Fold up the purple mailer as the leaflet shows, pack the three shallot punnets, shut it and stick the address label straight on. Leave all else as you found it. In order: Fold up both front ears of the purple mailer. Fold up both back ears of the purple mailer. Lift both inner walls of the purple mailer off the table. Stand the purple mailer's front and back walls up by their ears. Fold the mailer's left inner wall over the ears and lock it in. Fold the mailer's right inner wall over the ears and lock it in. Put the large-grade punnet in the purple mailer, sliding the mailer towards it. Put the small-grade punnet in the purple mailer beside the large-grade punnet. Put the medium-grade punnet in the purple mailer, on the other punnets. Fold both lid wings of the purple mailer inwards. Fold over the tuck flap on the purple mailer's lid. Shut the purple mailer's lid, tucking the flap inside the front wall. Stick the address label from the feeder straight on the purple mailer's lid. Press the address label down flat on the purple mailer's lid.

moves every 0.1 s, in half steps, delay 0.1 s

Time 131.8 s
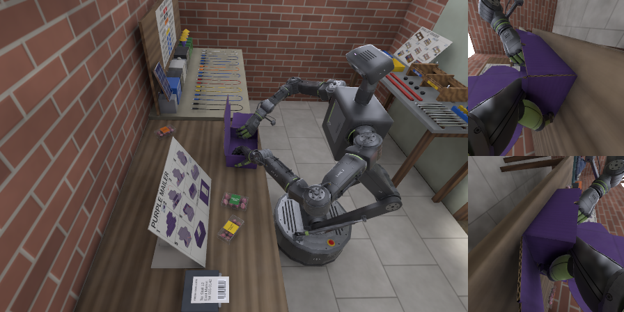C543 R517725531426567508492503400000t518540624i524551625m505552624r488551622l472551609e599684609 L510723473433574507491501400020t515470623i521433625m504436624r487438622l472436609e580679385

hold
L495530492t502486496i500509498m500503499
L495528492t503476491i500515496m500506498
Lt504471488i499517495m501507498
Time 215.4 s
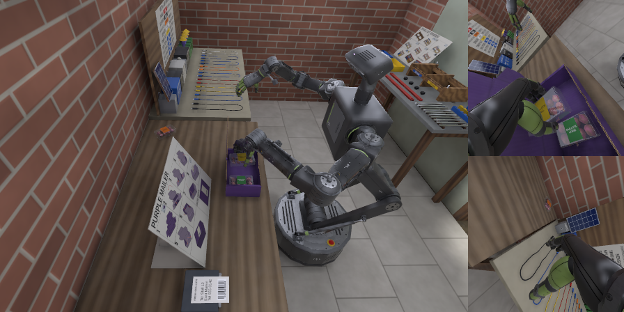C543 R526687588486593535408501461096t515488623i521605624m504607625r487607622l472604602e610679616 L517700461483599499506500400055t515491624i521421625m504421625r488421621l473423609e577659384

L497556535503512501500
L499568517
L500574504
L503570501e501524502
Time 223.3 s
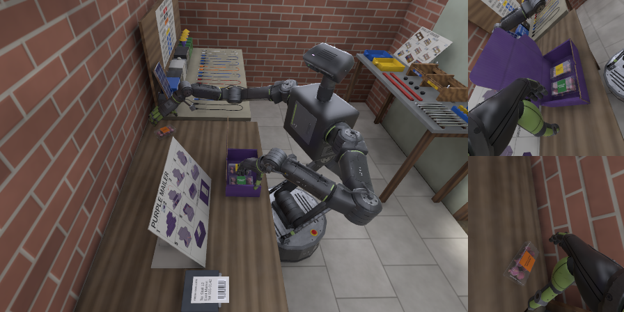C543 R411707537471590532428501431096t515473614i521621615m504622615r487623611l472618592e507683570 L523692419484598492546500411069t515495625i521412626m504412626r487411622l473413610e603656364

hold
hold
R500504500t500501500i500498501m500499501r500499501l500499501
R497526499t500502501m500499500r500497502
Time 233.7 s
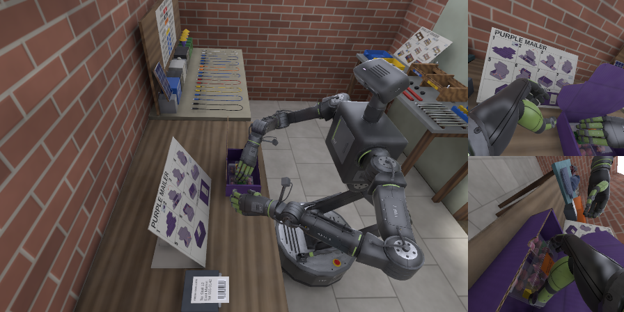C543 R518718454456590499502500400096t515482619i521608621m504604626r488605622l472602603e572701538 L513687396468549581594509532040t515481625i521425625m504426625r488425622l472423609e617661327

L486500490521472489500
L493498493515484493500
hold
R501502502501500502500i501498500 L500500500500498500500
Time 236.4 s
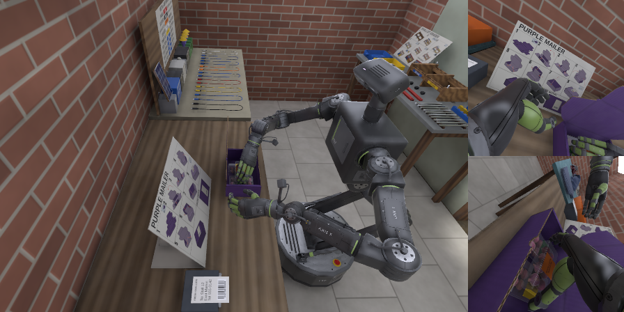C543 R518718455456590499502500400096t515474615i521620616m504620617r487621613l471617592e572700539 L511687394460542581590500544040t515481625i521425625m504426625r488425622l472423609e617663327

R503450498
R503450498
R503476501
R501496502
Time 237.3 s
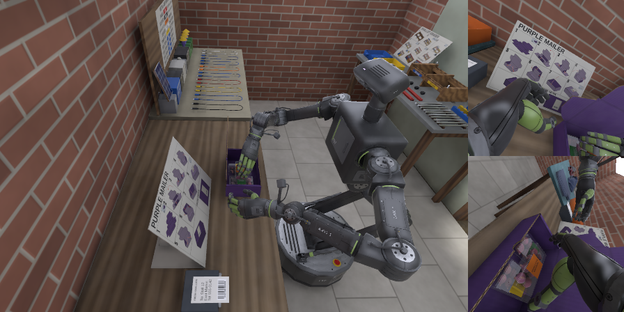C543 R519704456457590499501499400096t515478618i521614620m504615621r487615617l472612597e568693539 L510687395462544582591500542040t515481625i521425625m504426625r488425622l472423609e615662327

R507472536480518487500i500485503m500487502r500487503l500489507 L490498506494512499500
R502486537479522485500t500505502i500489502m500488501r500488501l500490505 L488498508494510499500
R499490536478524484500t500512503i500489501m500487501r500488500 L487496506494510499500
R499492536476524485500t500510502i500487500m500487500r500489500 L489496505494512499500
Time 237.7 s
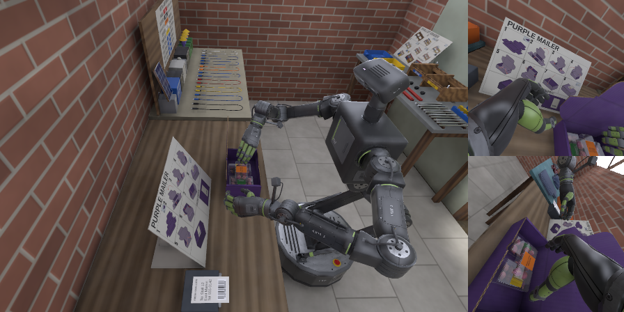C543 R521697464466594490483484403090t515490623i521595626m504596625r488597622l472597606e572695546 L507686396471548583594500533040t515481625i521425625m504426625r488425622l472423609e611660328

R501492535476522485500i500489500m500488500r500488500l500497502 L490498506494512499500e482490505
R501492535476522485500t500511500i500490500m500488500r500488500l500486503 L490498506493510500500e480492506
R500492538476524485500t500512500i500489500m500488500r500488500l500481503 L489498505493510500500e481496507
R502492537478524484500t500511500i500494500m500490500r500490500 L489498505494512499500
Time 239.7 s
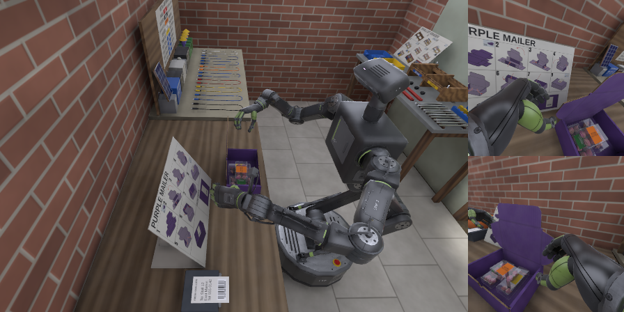C543 R519688500481568429407466492040t515519624i521574625m504575625r488575622l472577609e604711564 L498684401498560580600500502040t515481625i521425625m504426625r488425622l472423609e595661336

R487504532476522485500
R487504532477522486500
R487504532479524485500
R487504532478524484500
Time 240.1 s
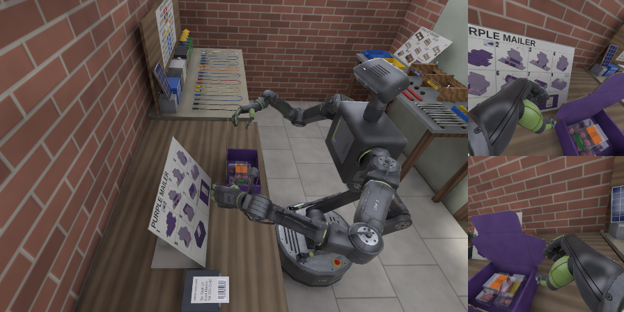C543 R516688506476559423404475511040t515519624i521574625m504575625r488575622l472577609e607714563 L498684401498560580600500502040t515481625i521425625m504426625r488425622l472423609e595661336

R489504531476522485500
R488504529479520485500
R487504528481518486500
R481500519487510487500
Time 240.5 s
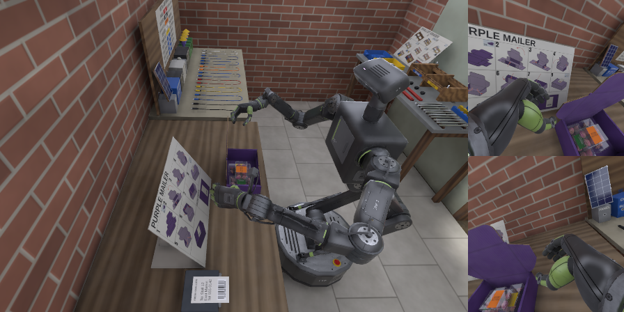C543 R512688513469548418405491530040t515519624i521574625m504575625r488575622l472577609e608716561 L498684401498560580600500502040t515481625i521425625m504426625r488425622l472423609e595661336

R478498510494500490500
R473496498502488492500
R467494490508478495500
R464490485514472496500
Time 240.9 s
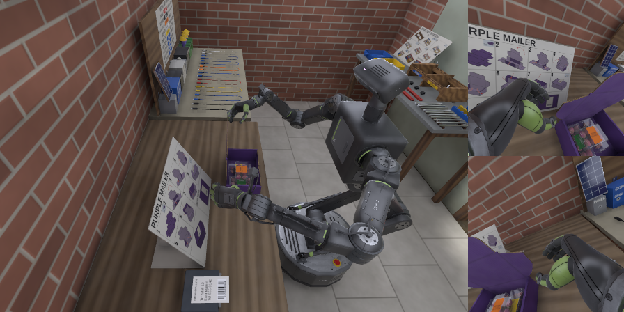C543 R506687513478549416403499525040t515519624i521574625m504575625r488575622l472577609e600711561 L498684401498560580600500503040t515481625i521425625m504426625r488425622l472423609e595661336

R464490480517470496500
R463490479515468497500
R465492479515470497500
R481494489509482499500
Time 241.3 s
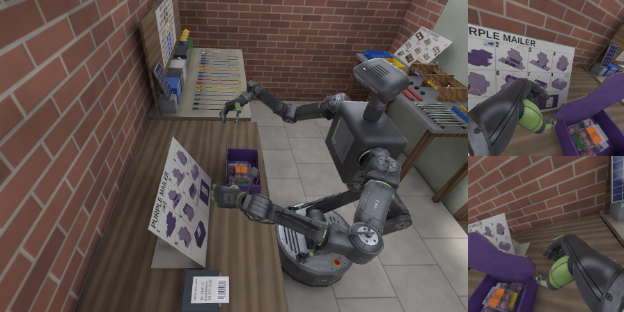C543 R498685509500559419400500501040t515519624i521574625m504575625r488575622l472577609e585701558 L498684401498560580600500503040t515481625i521425625m504426625r488425622l472423609e595661336

hold
R503500501501500502500
hold
hold
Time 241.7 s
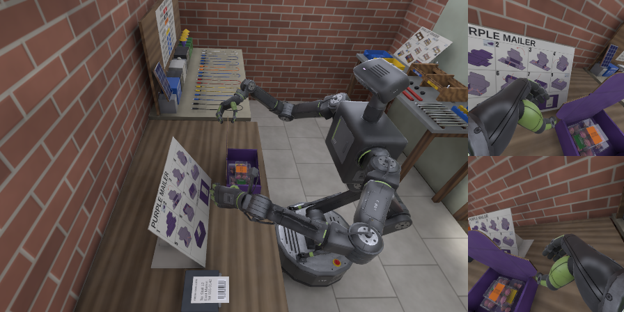C543 R498685509502560420400500498040t515519624i521574625m504575625r488575622l472577609e584700558 L498684401498560580600500502040t515481625i521425625m504426625r488425622l472423609e595661336

hold
hold
L502500499
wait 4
Re500500500 L501500502e498514501
Le499530503
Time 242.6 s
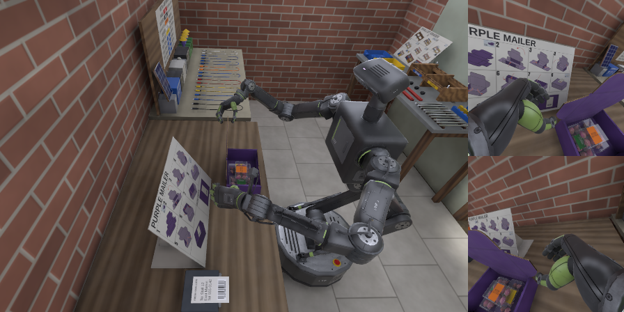C543 R498685509502560420400500498040t515519624i521574625m504575625r488575622l472577609e584700558 L498683400498560580600500503040t515481625i521425625m504426625r488425622l472423609e595662336

Le496534505
L503500501498502501500e494530506
Le495534508
L500498500e497536509
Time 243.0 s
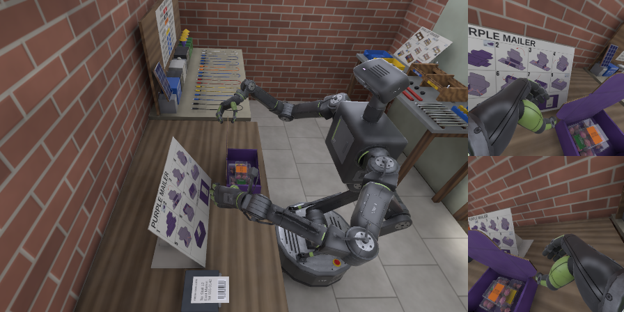C543 R498685509502560420400500498040t515519624i521574625m504575625r488575622l472577609e583700558 L498684400499561579600500502040t515481625i521425625m504426625r488425622l472423609e594670338

Le495534510
Le496538512
Le493536514
L503500501501500502500e494538516
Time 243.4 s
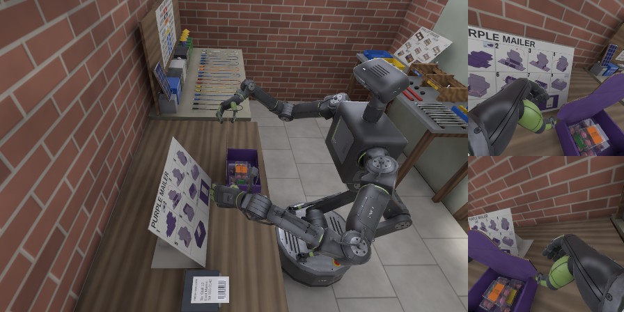C543 R498685509502560420400500498040t515519624i521574625m504575625r488575622l472577609e584700558 L498684400499560580600500502040t515481625i521425625m504426625r488425622l472423609e593678340

Le496528512
hold
hold
L500500500
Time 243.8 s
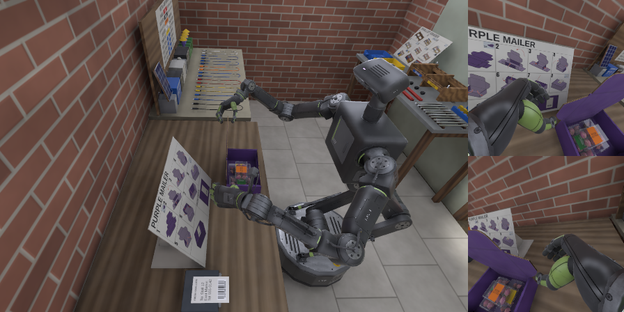C543 R498685509502560420400500498040t515519624i521574625m504575625r488575622l472577609e584700558 L498684400499560580600500502040t515481625i521425625m504426625r488425622l472423609e592681342

L500500500
hold
Re504490514
R502500499e511476531
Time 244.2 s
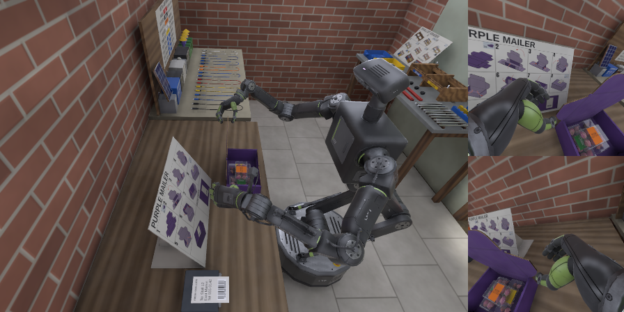C543 R498685509502560420400500498040t515519624i521574625m504575625r488575622l472577609e584699559 L498684400499560580600500502040t515481625i521425625m504426625r488425622l472423609e592681342

Re513464542
Re514462541
R503500501e512460537
R502500499e512460533
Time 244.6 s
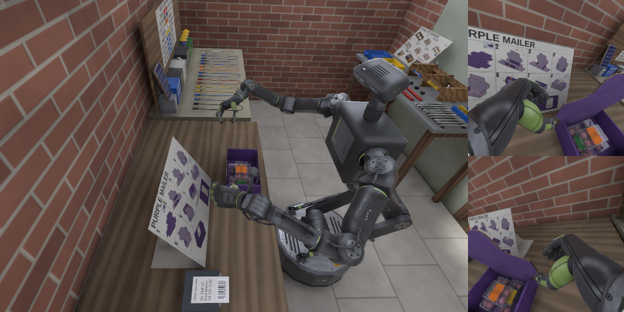C543 R498685509502560420400500498040t515519624i521574625m504575625r488575622l472577609e587691568 L498683400499560580600500502040t515481625i521425625m504426625r488425622l472423609e592681342

Re509460530
Re507468522
hold
hold
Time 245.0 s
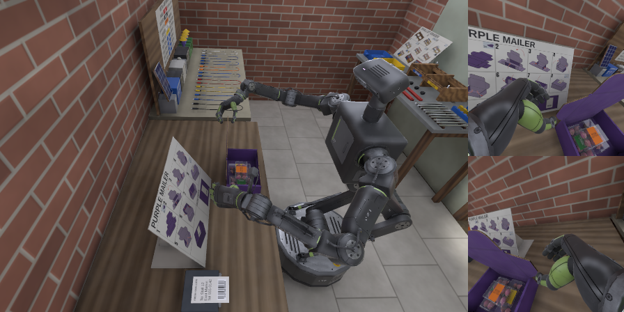C543 R498685509501560420400500498040t515519624i521574625m504575625r488575622l472577609e588685572 L498683400499560580600500502040t515481625i521425625m504426625r488425622l472423609e592681342

hold
R505502482t500505500i500496500m500495500r500495500l500495500 L504500517t500494500i500505500m500505500r500505500l500505500
R507502467 L505502534
R508502461i500496500m500495500r500495500l500495500 L504502540i500505500r500505500l500505500
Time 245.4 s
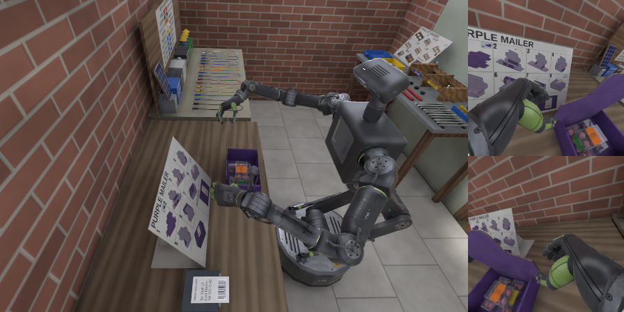C543 R498685505501560420400500498033t515523624i521571625m504571626r488571622l472573609e588685571 L498684404499560580600500502032t515477625i521429625m504429625r488429622l472427609e591682343

R507500460t500503500i500496500m500495500r500495500l500495500 L503502538t500495500i500505500m500505500r500505500l500505500
R507500460t500503500i500496500m500496500r500496500 L503500538t500499499i500501500m501500500r500504500
R506502465t500503500i500496500r500497500 L505500537t500493498i500503499m500502499l500503500
R506502480t499500500i500501500 L505500523t500497499i500502500m500501500
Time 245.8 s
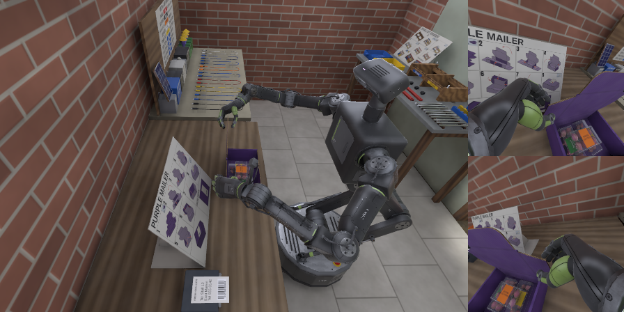C543 R499685497501560420400500498025t515526624i521566625m504566625r488567622l472568609e586686569 L499684413499560580600500502025t515472624i521433625m504432625r488434622l472431609e589682345

R503500493t500505499i500498499m500498499 Lt500492498i500505499m500503499
Rt500502500i500499500m500499500 Lt501488497i499507498m500504499
Rt500505499i500497500m500498499 Lt500504501i500499500m500499500
Rt500502501i500498501m500496501r500495500l500495500 L500502500t500502501i500500501m500500501r500505500l500505500
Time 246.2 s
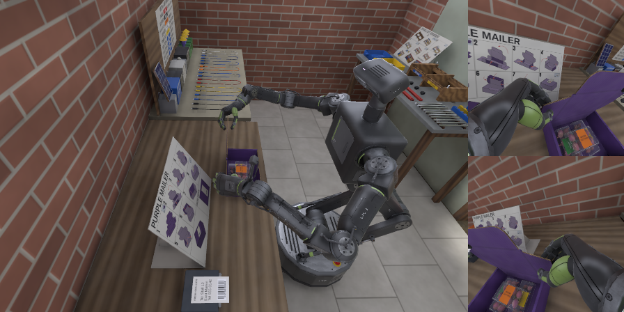C543 R500685496501560420400500498020t515529624i521565625m504565625r488566622l472568609e585686569 L499684413499560580600500502011t516463622i521438624m504435624r488434622l472432609e589682345

Rt500503500i500497500m500496500 Lt499504503i500500502m500502502
Ri500496500m500496500r500495500l500495500 Lm500503501r500505500l500505500
Rt500504500i500495500m500495500r500495500l500495500 Lt500498501i500505500m500505500r500505500l500505500
Ri500496500m500495500r500495500l500495500 Lt500495500i500506500m500506500r500505500l500505500
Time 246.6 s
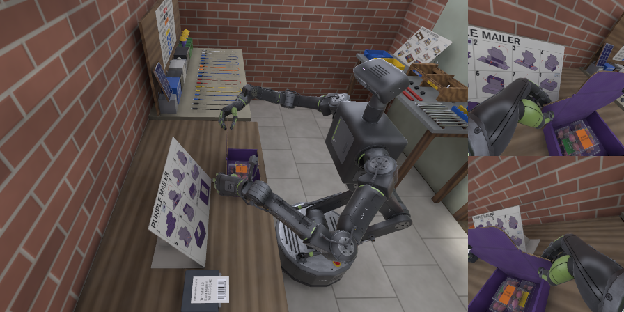C543 R500685496501560420400500498011t515533624i521560625m504558626r488559622l472561609e585686569 L499684413499560580600500502012t515466625i521440626m504438625r488441622l472439609e589683345

Ri500495500m500495500r500494500l500495500 Lt500494500i500506500r500505500l501506500
Rt500504500i500495500m500499500r500494500l500495500 Lt500495500i500506500m500506500r500505500l501506500
Ri500495500r500495500l500495500 Lt500495500i500506500m500506500r500505500l500505500
Rt500504500i500495500r500499500l500496500 Lt500495500i500505500m500506500r500504500
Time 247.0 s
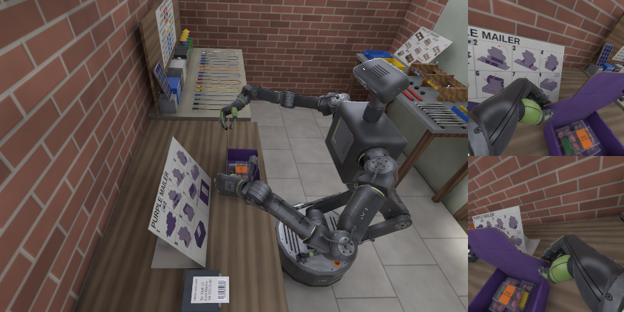C543 R500685496501560420400500498003t515537624i521554626m504556626r487553622l472555609e585686569 L499684413499560580600500502001t515462625i521446626m504446626r487447622l472446609e589683345

Rt500504500i500496500 Lt500495498i500503498m500501499r500501499l500504500
Rt500501500i500499500m500499500r500499499l500497500 Lt501486495i500507497m500502498r500502499
Rt500508497i499495498m500497499r500498499 Lt502479491i499510495m500503497r501503499
Rt501516494i499491496m500495498r500497499 Lt502477490i499512495m500505497r501503499
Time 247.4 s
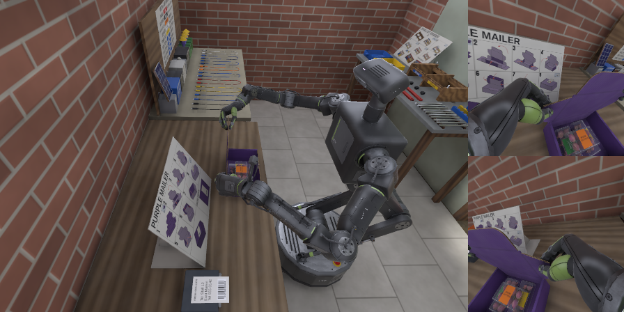C543 R500685496501560420400500498000t515539624i521553626m504555625r487553622l472551609e585686569 L499684414499560580600500502000t515460624i521447626m504446625r487447622l472449609e589683345

Rt502520491i499488494m500494497 Lr501504498l500501500
Rm500496498r501497499
Rt502519492i499487495m500496498r501496499l500499500 Lt502479491i498513495m501505498
Lr500503499
hold
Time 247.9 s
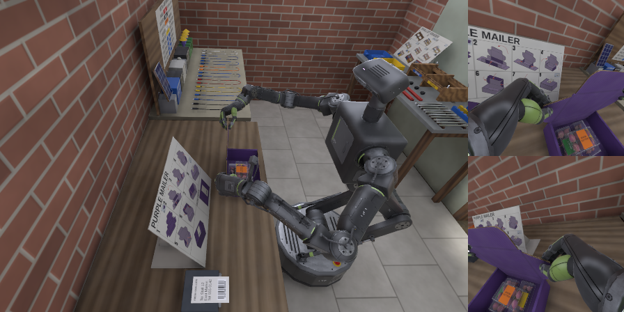C543 R500685496501560420400500498000t516540623i521553626m504553624r488552622l472550609e585686569 L499684414499560580600500502000t515459624i521447626m504446625r488447622l472450609e589683345

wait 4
R503500498
hold
hold
R503500501
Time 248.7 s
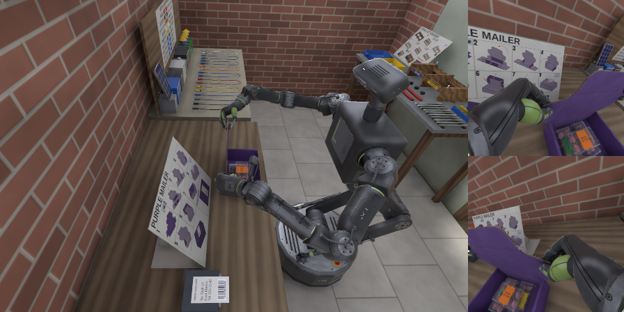C543 R500685496501560420400500498000t516540624i521553626m504553624r488552622l472550609e585686569 L499684413499560580600500502000t515459624i520447626m504446625r487447622l472450609e589683345

R503500501500502500500 L503500501500496500500
R508500502500514500500 L510502501500484500500
R514500503499528498500 L515502502500472500500
R519500500499534498500 L519502504500466500500
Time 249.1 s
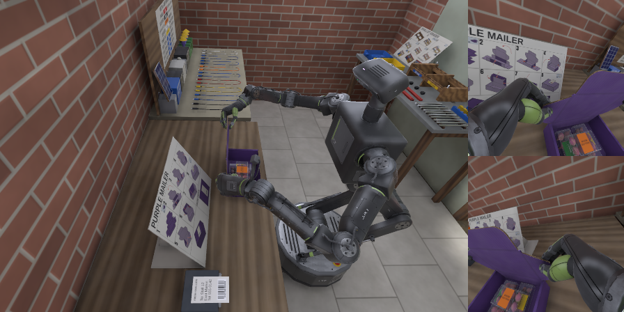C543 R501685496490560421401500513000t515540624i521552626m504553624r488552622l472550609e588686571 L500684414487561578599500517000t515459624i520447626m504446625r487447622l472450609e592682343

R519502500500534500500 L519502504500464500500
R519502497500536500500r500495498 L520502506502464499500
R520502494499536498500e503502501 L522502508502464499500
R521502491497534499500 L520502509502464499500m500504498r501505498
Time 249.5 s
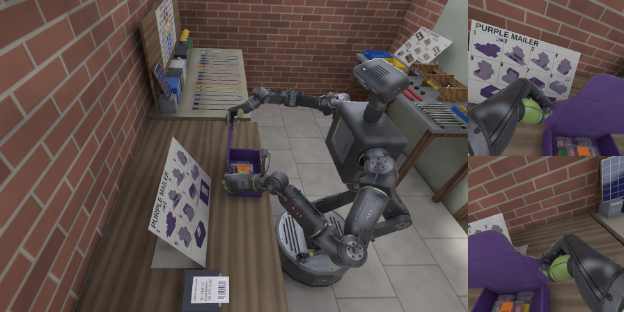C543 R504685496471561426407500536000t515540624i521552626m504553624r487553623l472550609e591686573 L503684414468561573592500540000t515459624i520447626m504446625r487446622l472450609e594683341

R520502490497534499500 L519502511502464499500e487508513
R520504487499536498500t502519493r502493497 L520502513500464500500
R521504484499536498500 L520502516500466500500
R521504482499536498500 L519502519502464499500
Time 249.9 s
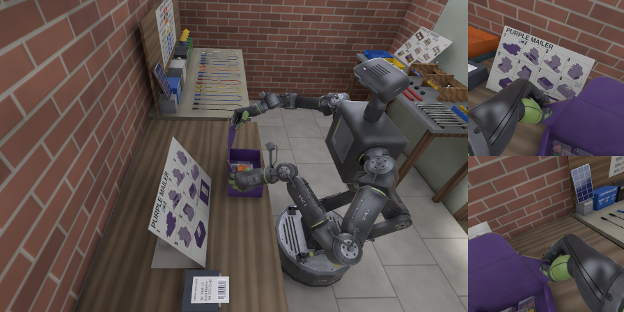C543 R508684494450560438422499562000t515540624i521552626m504553624r487553622l472550609e587690568 L507684416447561560575501566000t515459624i520447626m504446625r487446622l472450609e591686345

R521504477499536498500 L520502523502464499500
R522506472499536498500 L518502529502466499500
R521506465499532498500 L519502533502468499500e448508560
R516506459498526497500i499486494m501497499r500497498 L516502540502474499500
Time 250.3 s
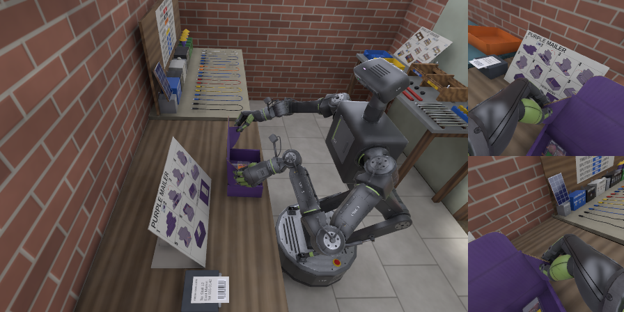C543 R512684489435560452441499580000t516540624i521554626m504553624r488549621l472550609e578694556 L511684421434560545556500583000t515459624i520446626m504447625r488449621l472450609e581689355

R512506456498518497500e460504438 L511500543500482500500
R508506469501508497500e475498461 L505502530500492500500i500516493m500503499r500501500
Re491498487 L503502515i500516494
hold
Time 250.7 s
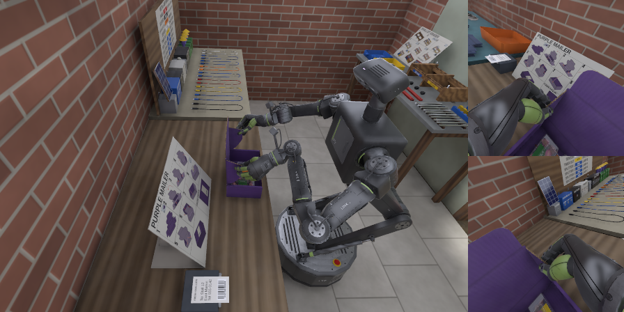C543 R513684486432560457447500585000t517541624i521556627m505553624r488548620l472550609e573694548 L511684425430560540550500587000t518459624i523444627m504448625r488450621l472450609e576689363

hold
R502506489501498497500t500513495i500488496m500499500r500501501 L500502507t499485494i498513495m500501500r500501500
R503506491500500500500t500505499i500496499r500501500 L499502506t499495499i499504499
R506506494498498501500t500499500i500501500m500501500l500501500 L500504500501508502500t500501500i500499500m500499500r500499500l500499500
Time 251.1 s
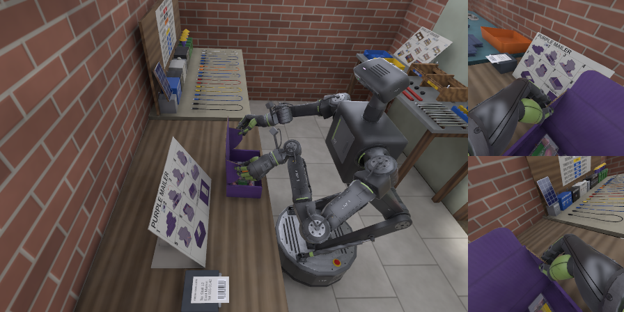C543 R513684485431559458448500586000t517540624i521557627m505553625r488549620l472550609e573694547 L511684425431560540550500586000t518460625i522443627m504447625r488451621l472450609e576689363

R510508501497496502500t500497500i499503500m500503500r500503500l500504500 L506504494505512504500t500503500i501497500m500497500r500496500l500496500
R515512512494490509500t499495500i499506500m500505500r500505500l500505500 L514506484508516509500t500505499i501496499m500495499r500494500l500495500
R521514522490482514500t499483500i500516499m500516501r500516501l500520500 L520510475510520512500t499516499i500485498m500484500r500485501l500478500
R523512533489476516500t499480500i500519498m500522500r499521502l500523500 L523512469511524514500t498520500i500479497m501479499r500481501l499479501
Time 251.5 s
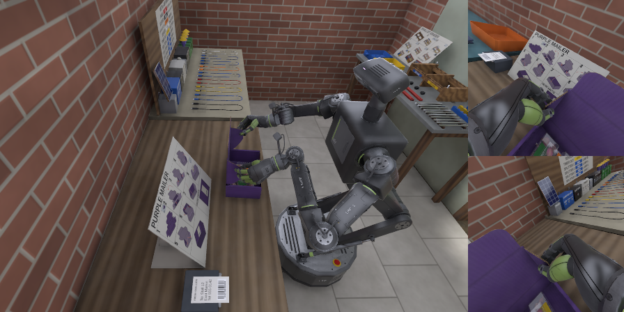C543 R516686488431552450442501582014t516533624i520564627m505561625r488556620l472558610e580697555 L513684422432553551559499581013t518466624i523437626m504439625r488443621l472442610e585692353

R518510539489474516500t499485500i500513498m500516500r500518501l500516500 L518512465511528514500i498484498m500483500r499483501l500484500
R507508541490470511500i500505499r500514500l500510499e585470595 L507510462509532511500i499495500m500492500r500489500l501490499
R495506541494464506500r500506500 L496508460506534506500t499503500i499502501m500499501r500493500
R485502543499462503500i501499500m499500500 L483504459504536502500
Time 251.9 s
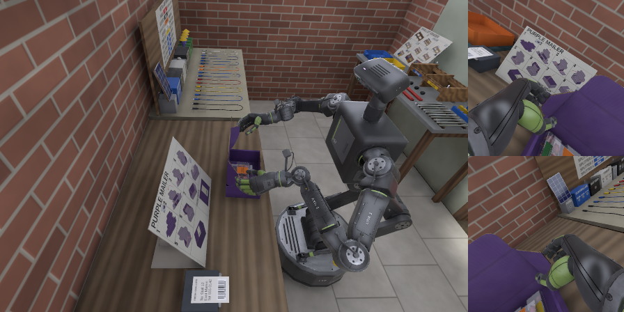C543 R518687495440543432425500566043t515518624i521577625m505576625r487577621l472577609e598692575 L515686414442544569576500565044t516482624i521423625m504423625r487425622l472423609e604688337

R478502543501462502500 L476504459501538502500r500499500
R472502537500462500500 L471504459500538500500
R468502532500464500500 L468504466499538498500
R468500525500466500500 L468502476500534500500
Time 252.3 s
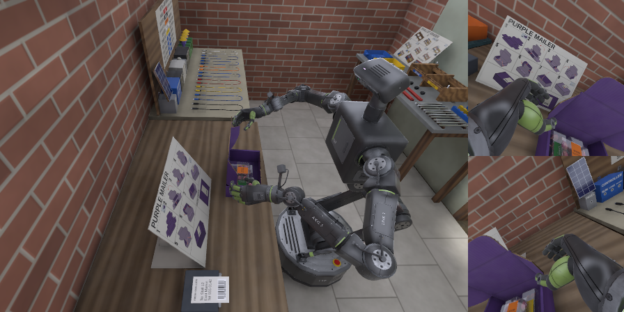C543 R512687504465543417408500539043t515518624i521576625m504576625r487577622l472578609e607680584 L510686406467543584593499537044t515483624i521424625m504424625r487424622l472421609e610677331

R469500515500470500500e491460508 L469500484500528500500
R468502509501474502500e477472498 L469502492500526500500
R466504505501474502500e472496490 L467502497500528500500
R467504500500472500500e464522478 L467504504498528501500e455532529
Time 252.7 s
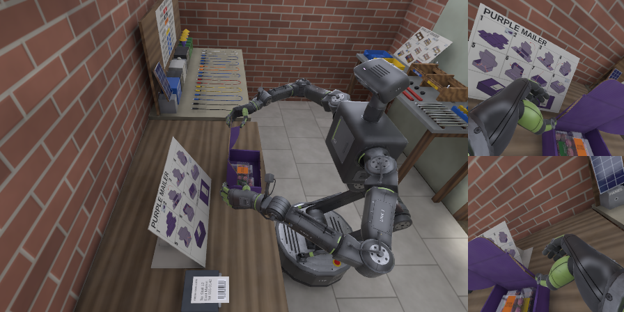C543 R506688505483543411402500519043t515518624i521576625m504576625r487577622l472578609e603675584 L503686405485543589599499517044t515483624i521424625m504424625r487424622l472421609e604675333

R463504495500470500500e455536467 L464502507499532503500e445538540
R461506494501466502500 L462506508500536500500
R472504494501474502500 L471502507500526500500
hold
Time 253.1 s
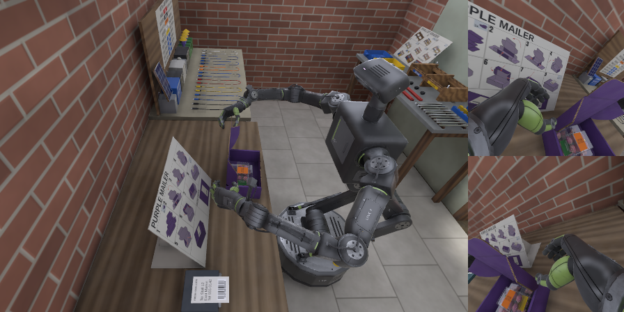C543 R499688504502542409400500499043t515518624i521576625m504576625r487577622l472578609e593682576 L497687406504542591600499496044t515483624i521424625m504424625r487424622l472421609e592682342

R503498498500498500500
L504500500499500503500
hold
hold
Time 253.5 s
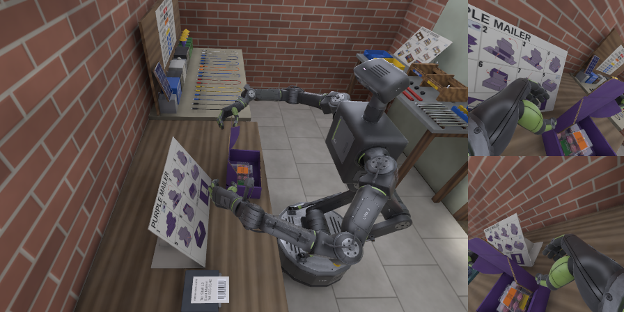C543 R500688503502542409400501498043t515518624i521576625m504576625r487577622l472578609e592682576 L497687406504542590600500495044t515483624i521424625m504424625r487424622l472421609e592682343

R505502482 L505500518500504500500
R510500463501498502500 L506500539500508500500
R511500457498496501500 L506502546500510500500
R513500461 L508502542500508500500
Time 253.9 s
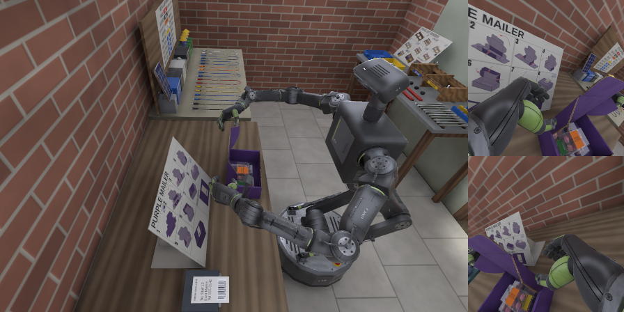C543 R501688496504542409400500496043t515518624i521576625m504576625r487577622l472578609e591683574 L498687414510542590599500489044t515483624i521424625m504424625r487424622l472421609e589683345

R521502463500498500500 L515500535500506500500
R527500464 L521500532
R526500462t500499500 L522500534
R522500460 L519500538t501500500
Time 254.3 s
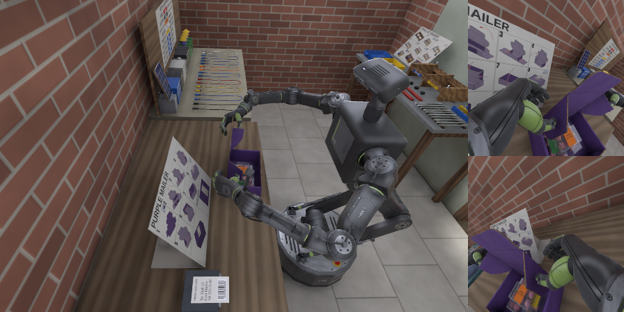C543 R506688488504542409400500495043t514518624i521576625m504576625r487577622l472578609e591682575 L502687422511543590599500488043t514482624i521424625m504424625r487424622l472421609e589683345

R512500456 L513502542
R505502456 L508502542
R502500470e485494491 L504500528
Rt502500500e493492497 Lt502500501e497492499
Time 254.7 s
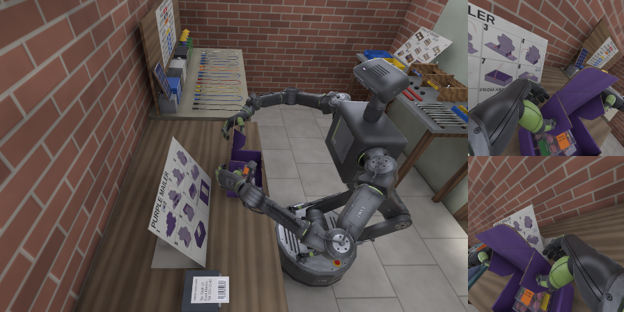C543 R507688481505542409400500495043t514518624i521576625m504576625r487577622l472578609e588682573 L503687428512542590599500487043t514482624i521424625m504424625r487424622l472421609e587683347

hold
Rt503500500 Lt503500501
Rt503499500m500499500r500499500l500497500 Lt503499500i500501500m500501500r500502500l500501500
R500502496t501499500i500496500m500495500r500495500l500494500 L502502503t501499500i500505500m500505500r500506500l500505500
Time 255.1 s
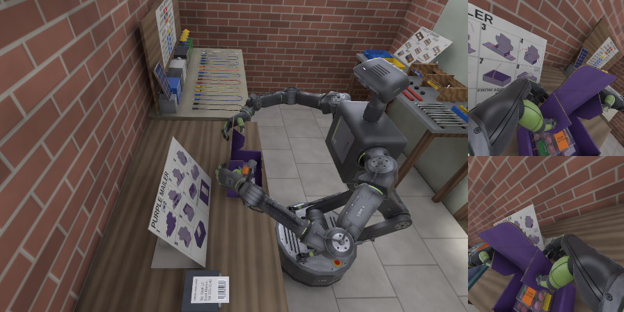C543 R507688481504542409400500495043t515518624i521576625m504576625r487576622l472578609e588682573 L503687429511542590599500487043t515482625i521424625m504424625r487424622l472422609e587683347

R501502490l500494500 L502502511i500505500m500505500l500505500
R501502487i500496500m500495500r500495500l500494500 L501502513i500505500m500505500r500506500l500505500
R500502486i500496500m500495500r500495500l500495500 L501502513i500505500m500505500r500506500l500505500
R497500488i500496500m500495500r500495500l500495500 L499502513i500505500m500505500r500506500l500505500
